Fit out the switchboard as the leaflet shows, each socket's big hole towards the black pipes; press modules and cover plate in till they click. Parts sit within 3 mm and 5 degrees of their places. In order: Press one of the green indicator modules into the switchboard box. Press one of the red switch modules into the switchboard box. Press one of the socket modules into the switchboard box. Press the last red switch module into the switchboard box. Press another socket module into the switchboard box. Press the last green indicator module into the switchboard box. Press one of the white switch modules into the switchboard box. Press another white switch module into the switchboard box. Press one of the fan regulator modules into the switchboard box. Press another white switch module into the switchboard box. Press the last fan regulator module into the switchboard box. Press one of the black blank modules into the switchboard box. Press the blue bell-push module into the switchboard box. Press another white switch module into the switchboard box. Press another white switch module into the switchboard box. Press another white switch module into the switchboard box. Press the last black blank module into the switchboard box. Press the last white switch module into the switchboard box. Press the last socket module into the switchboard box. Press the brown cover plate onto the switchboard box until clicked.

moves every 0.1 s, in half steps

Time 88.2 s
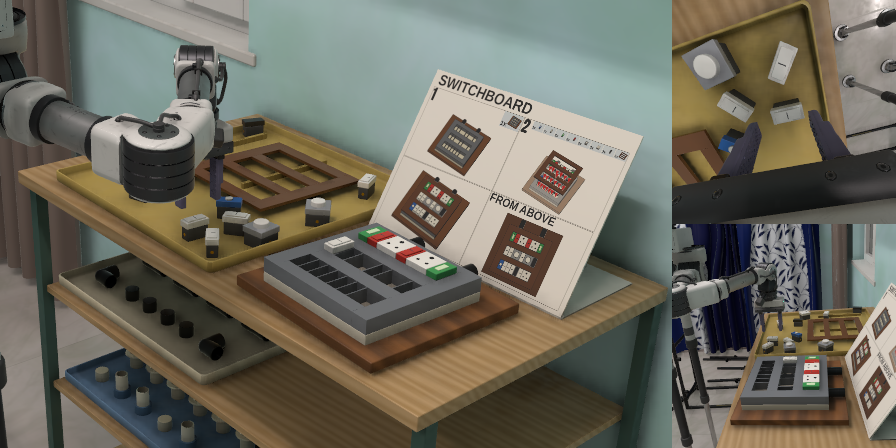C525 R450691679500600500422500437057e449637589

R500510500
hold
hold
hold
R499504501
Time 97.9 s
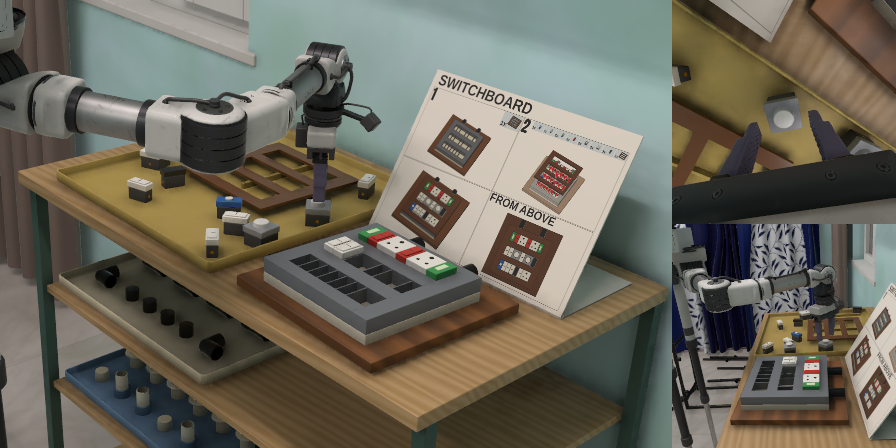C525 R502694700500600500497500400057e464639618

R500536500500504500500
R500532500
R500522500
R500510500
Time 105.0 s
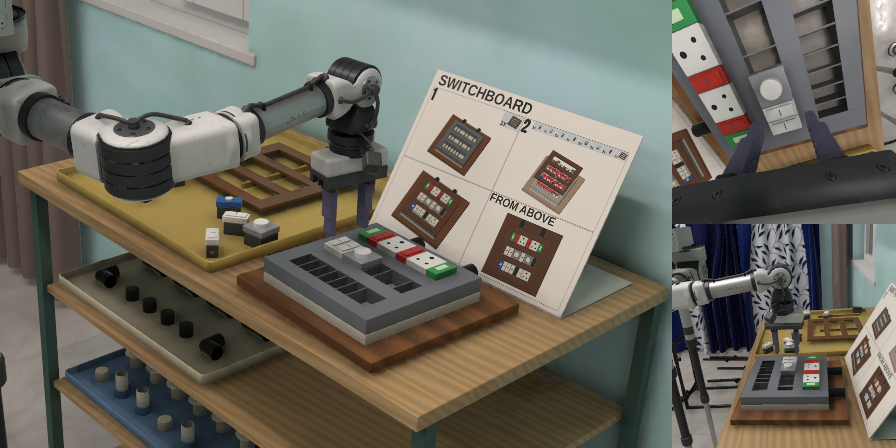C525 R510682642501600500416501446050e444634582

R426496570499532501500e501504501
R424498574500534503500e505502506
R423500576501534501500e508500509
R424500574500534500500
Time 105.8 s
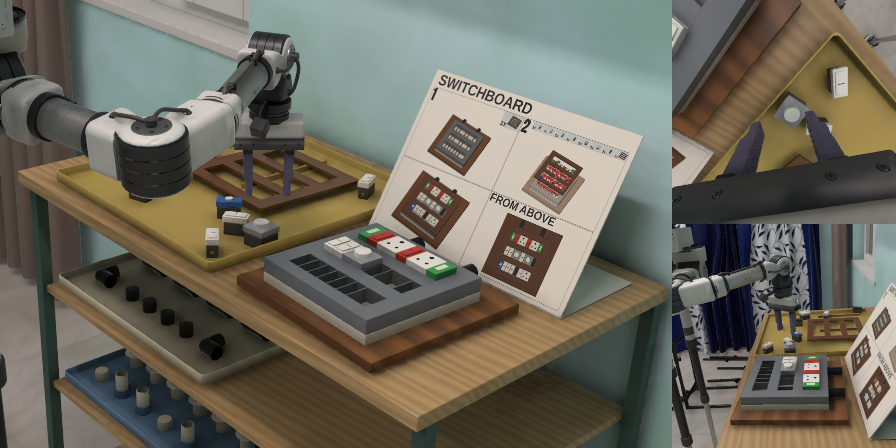C525 R478682673501600500400501492050e448635587

R433514563500530500500e525500534
R444520554499526501500e524508532
R457526542501522501500e517514528
R472536528501520501500e511518517
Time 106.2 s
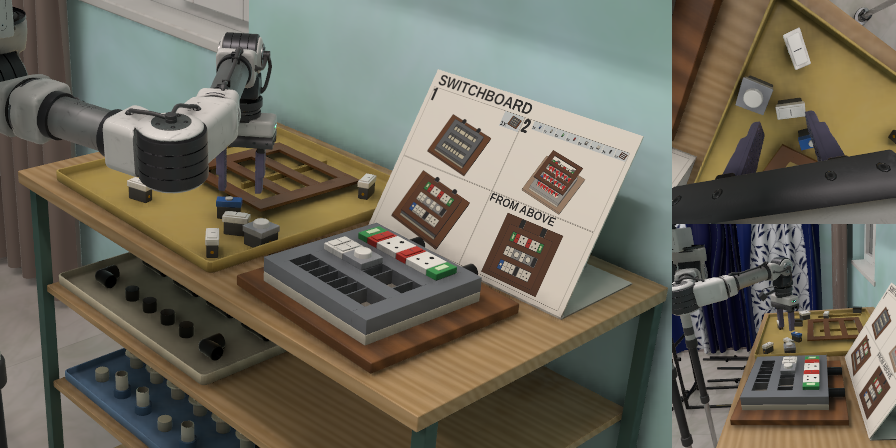C525 R467687683500600500401500510050e453636594

R482538516501514501500
R494530508500510500500
R499518501500506500500
R500508500
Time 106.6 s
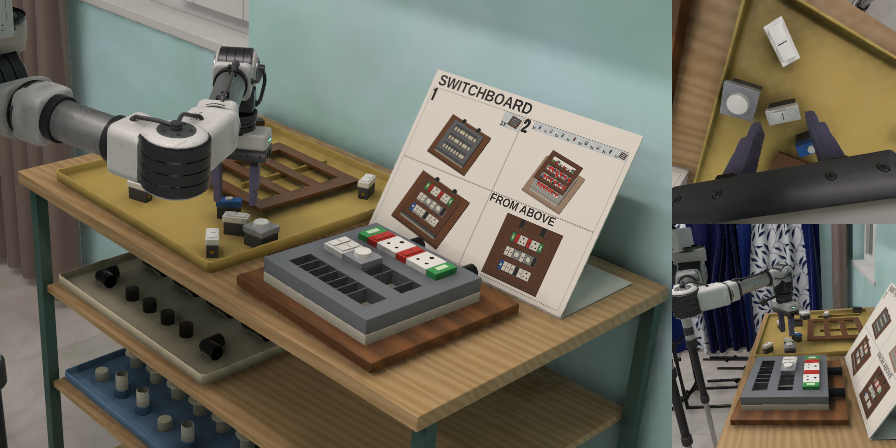C525 R466692685500600500401500517050e454639596

hold
hold
hold
R501506499
R503516500
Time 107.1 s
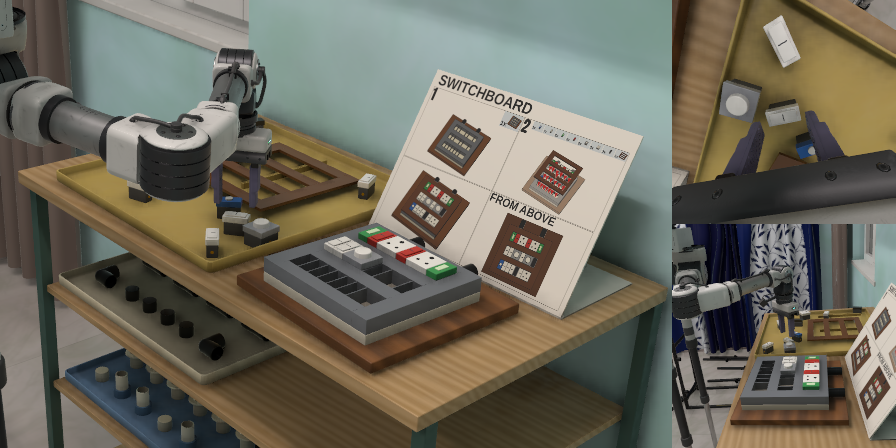C525 R466693685500600500401500517050e454639596

R503528500
R501534501
R500530500
R500522500
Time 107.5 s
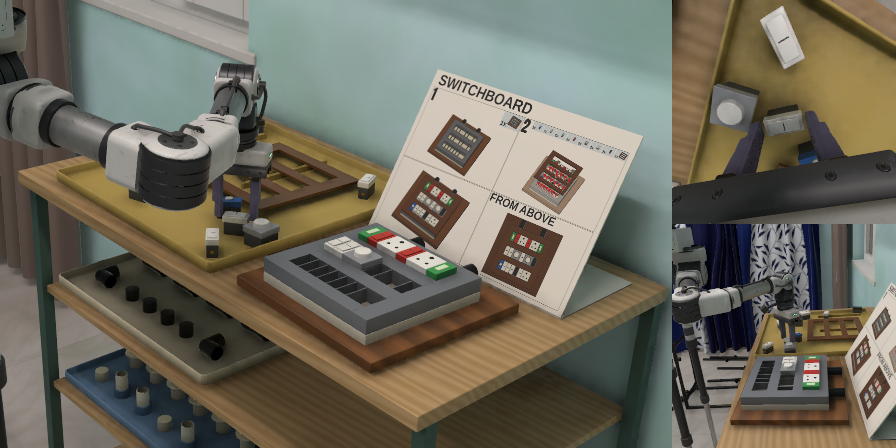C525 R466700685500600500401500517050e453643596

hold
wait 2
R500500500500500500460
R500500500500500500460
R500500500500500500460
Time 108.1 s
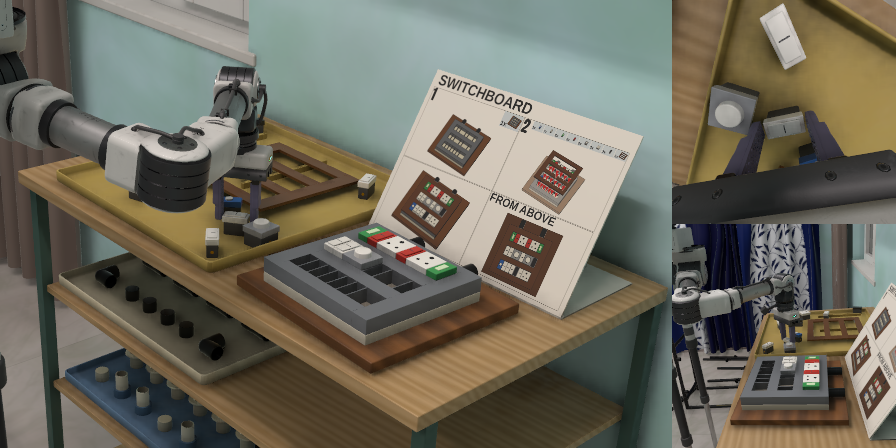C525 R466700685500600500401500517044e453644596

R500500500500500500460
R500500500500500500490
R500500500500500500490
R500496500500500500490
R500486500
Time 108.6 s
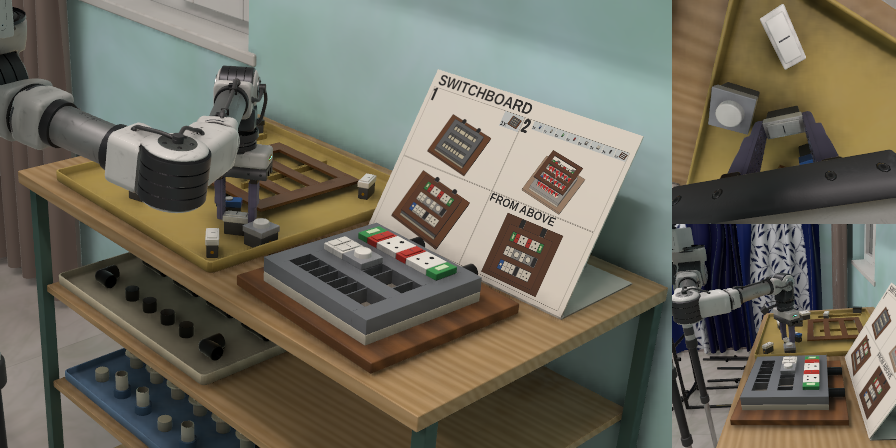C525 R466700685500600500401500517043e453643596

R500468500
R500448500e504470502
R501434499500498500500e504462502
R504432496500494500500e502462496
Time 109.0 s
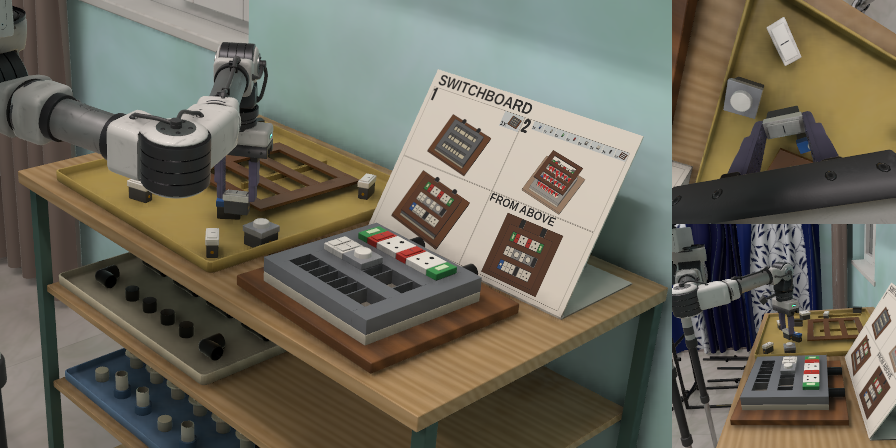C525 R466689685500600500401500516043e454638596

R513438485500490500500
R527446473500486500500
R540458461500480500500
R550472449500476500500
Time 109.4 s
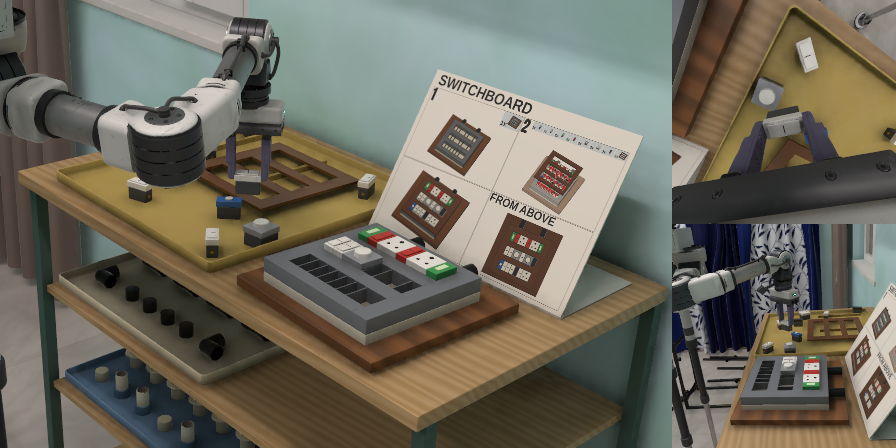C525 R473678678500600500400500504043e452633592

R562484438500474500500e476494468
R573492428500472500500e473494465
R577498424500470500500e476498471
R577500421500468500500e477502472
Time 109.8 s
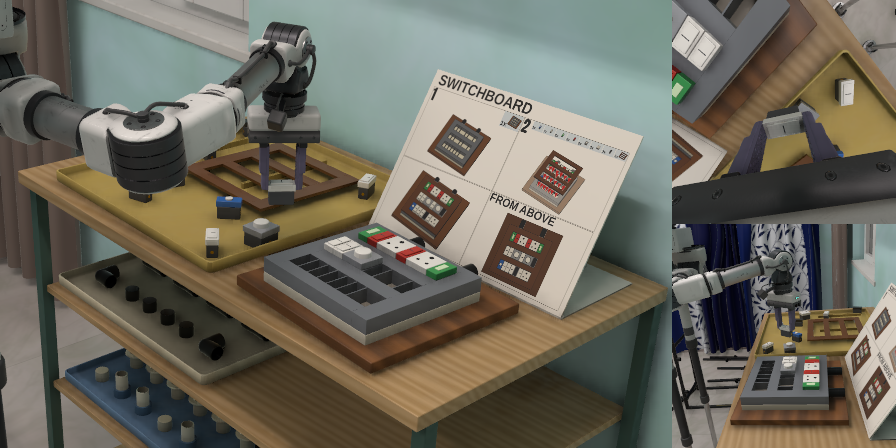C525 R488677663499600500401499483043e447632586

R577502421499468499500e484500479
R579502423499468499500e487500485
R579500423499470499500e492500491
R579500423500470500500e496498496
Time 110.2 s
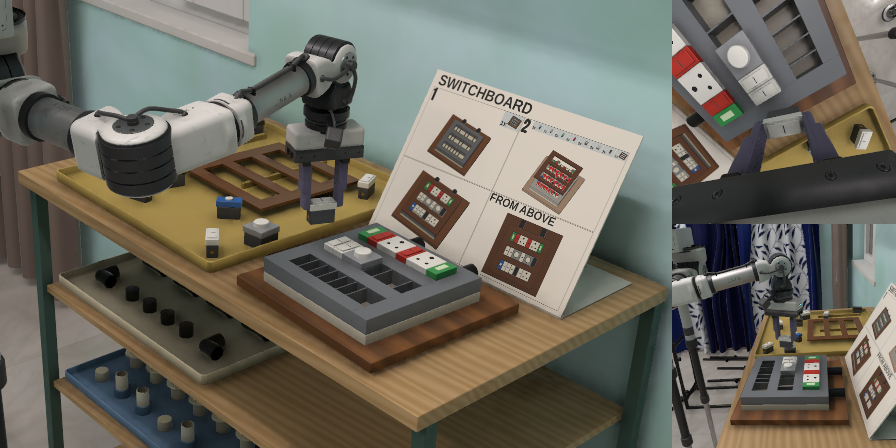C525 R504677647499600500408499461043e444633582

R577502424501468499500e500500500
R577504424500468497500e506496503
R570506431499472499500e508496509
R559508443499476499500e511496512
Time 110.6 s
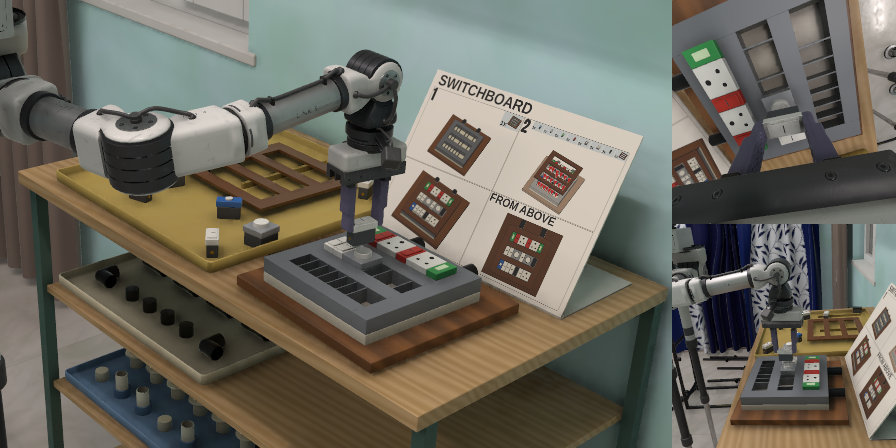C525 R520677632499600500418499443043e445632583

R544512460499482499500e508500509
R527514476499488499500
R512512489500492500500
R504506496
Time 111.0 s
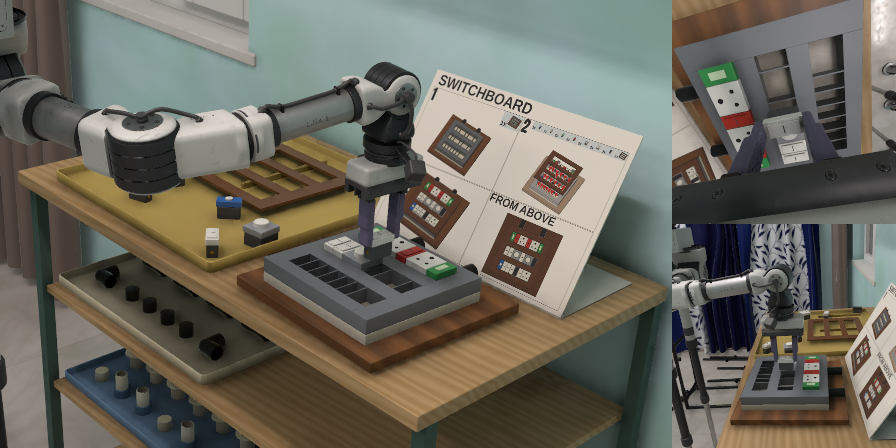C525 R525680627499600500423500436043e446633585

hold
hold
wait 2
R500506503
R498514504
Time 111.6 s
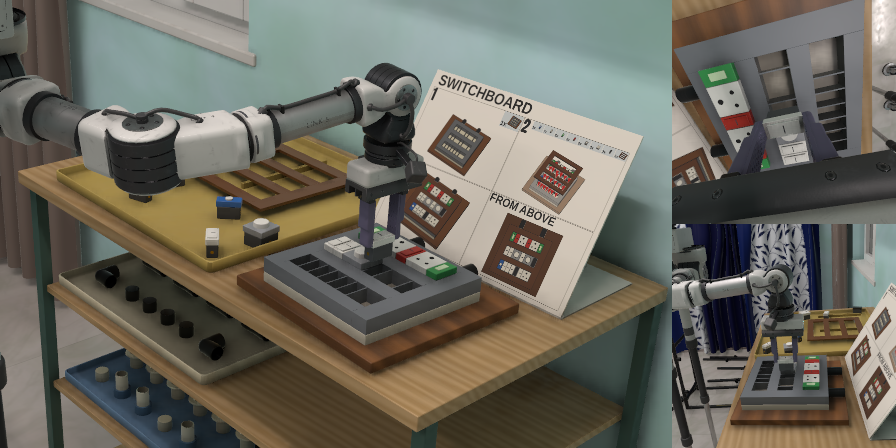C525 R525680627500600500423500436043e446633585

R498520504
R500524500
R501528499
R500530500
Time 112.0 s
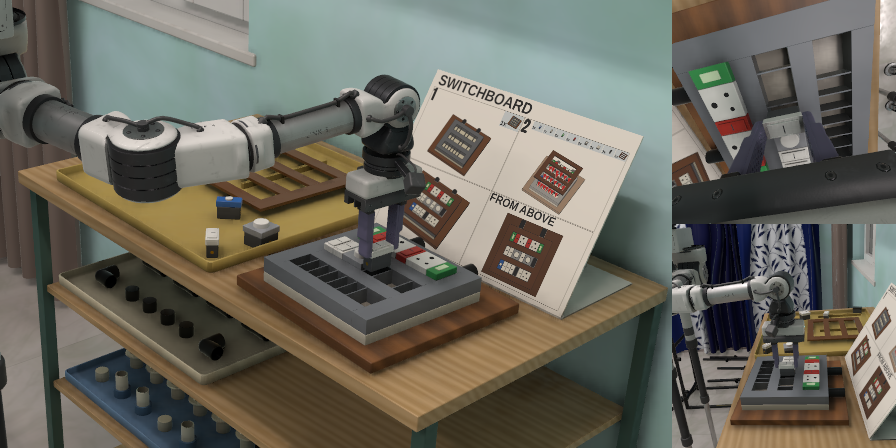C525 R525685627500600500423500436043e446636585

R500534500
R499536501
R499538501500500500500e494514497
R499536501e494512497
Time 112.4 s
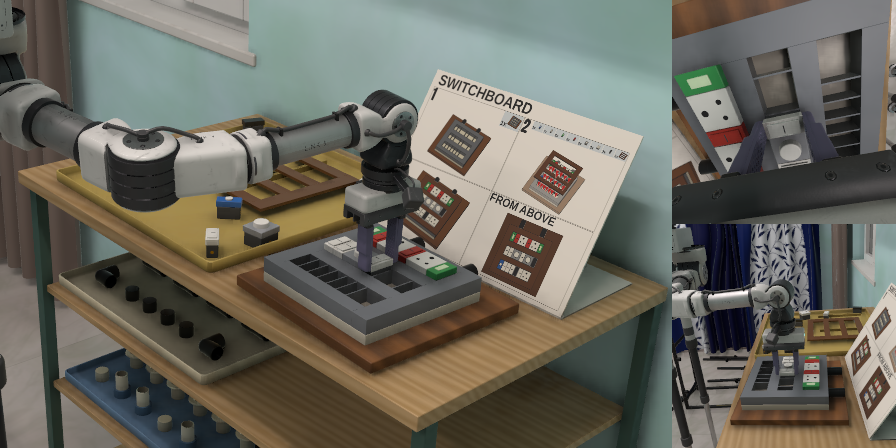C525 R525690627500600500423500436043e445639585

R500534503e496512498
R500524503
R500514503
R499504501
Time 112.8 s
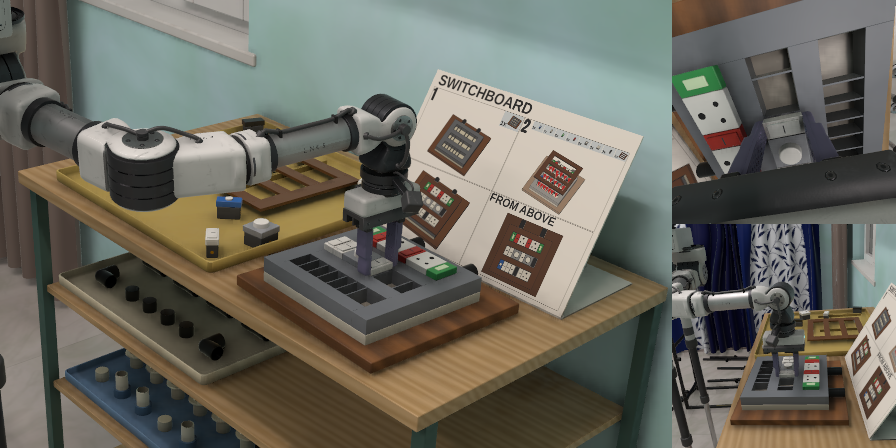C525 R525692627501600500423500436043e445639585

R499500501
hold
hold
R500500503501500501514
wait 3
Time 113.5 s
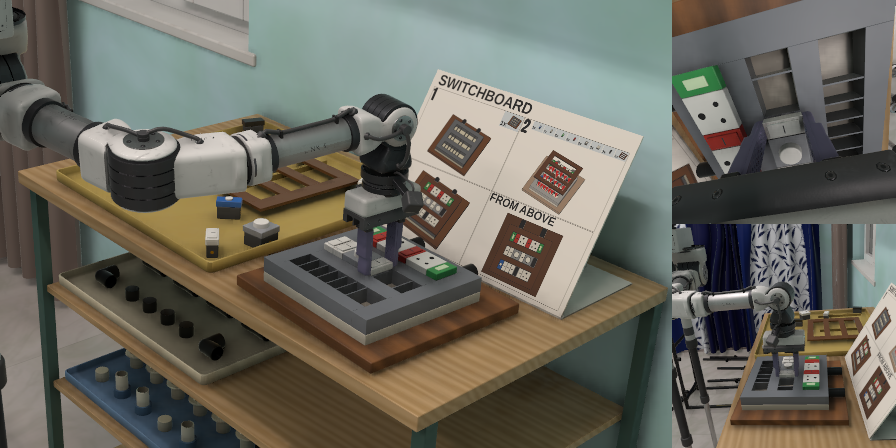C525 R525691627500600500423500436043e445639585

hold
hold
R499494499
R499484499
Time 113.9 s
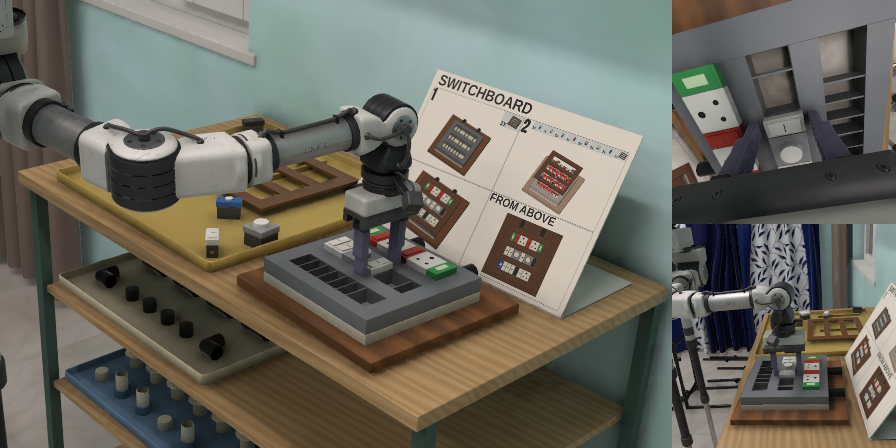C525 R525691627500600500423500436057e446639585

R499472501
R494464508500504500500
R484464518500510500500
R472474528500520500500
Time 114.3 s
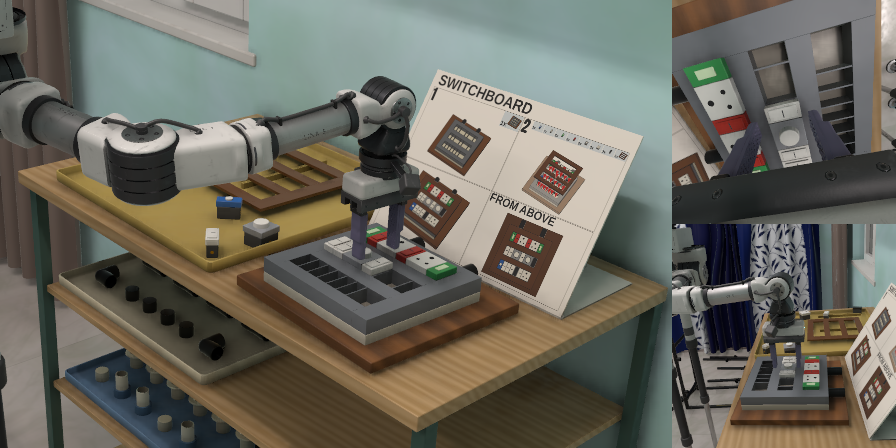C525 R523685629500600500421500439057e445636584

R463484537500528500500e491494490
R457490545500536500500e491494490
R454492547500538500500e493500493
R451496550499540501500e497500497
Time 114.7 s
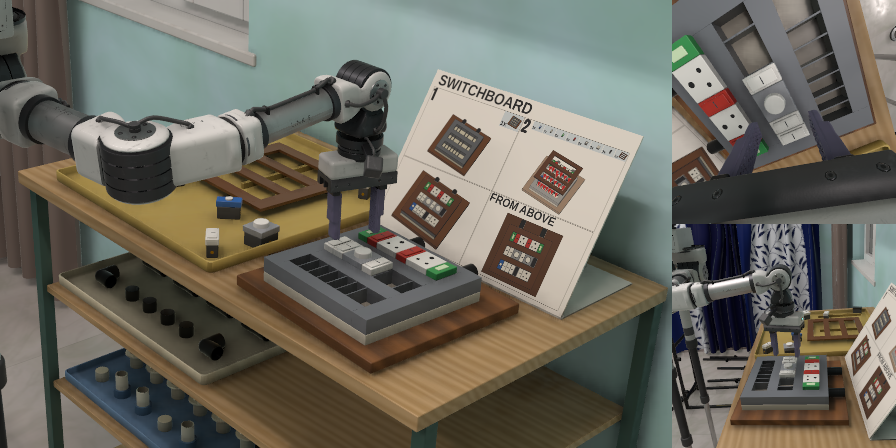C525 R514682638501600500409501459057e444635582

R451498550499540501500
R451500550500540500500
R451500550501540501500
R451500550501540501500
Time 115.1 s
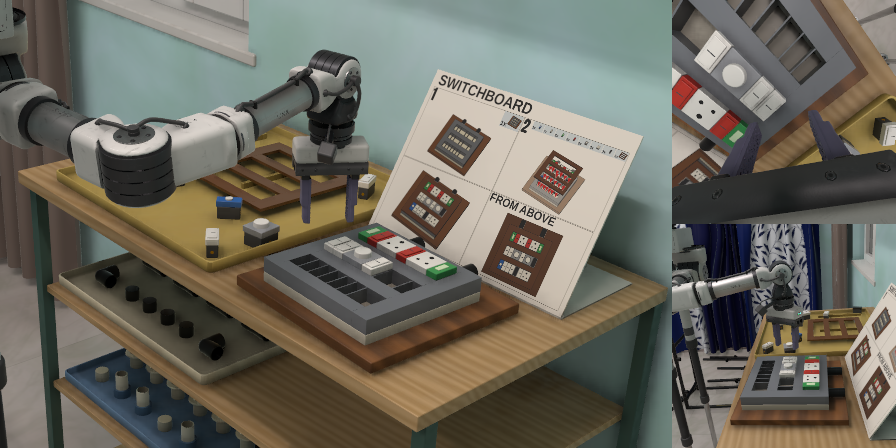C525 R504682648501600500401501487057e444636582

R450500551501540501500e504500504
R450500551500540500500
R451500550499540501500
R452502552501540501500
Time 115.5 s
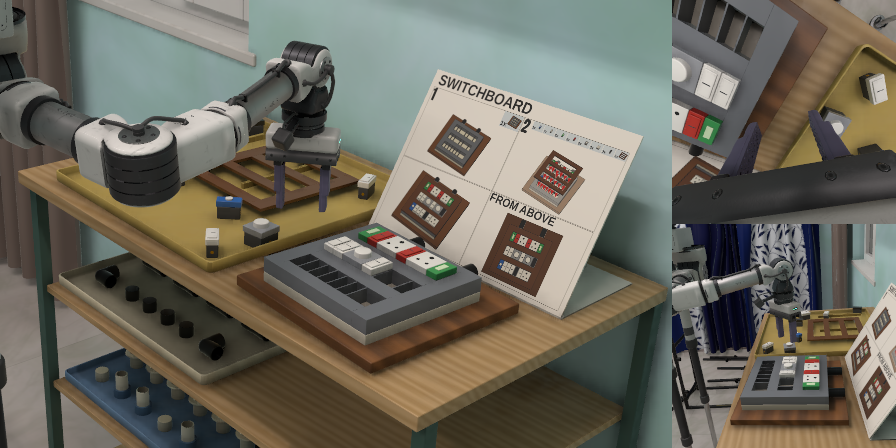C525 R493682659500600500401501516057e445637584

R452504552501540501500
R451508550500538500500e515504519
R452514549500538500500e515504519
R457522545500538500500e513508518
